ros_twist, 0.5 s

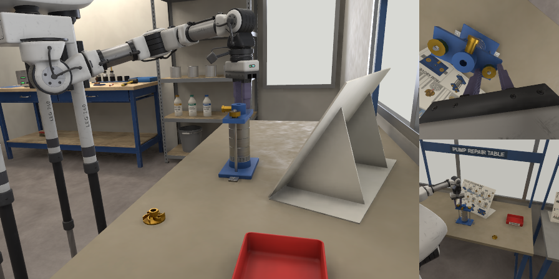R 737 290 181, 1 -1 -100, -88 48 -1, 36. Base. Camera 1200 -474 322, -59 76 -26, 80 60 -5

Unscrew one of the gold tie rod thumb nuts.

twist: {linear: {x: -0.001, y: 0.001, z: 0.000}, angular: {x: 0.01, y: 0.00, z: -2.09}}
gripper: {position: 0.036}
cmd_vel: {linear: {x: 0.000, y: 0.000}, angular: {z: 0.000}}
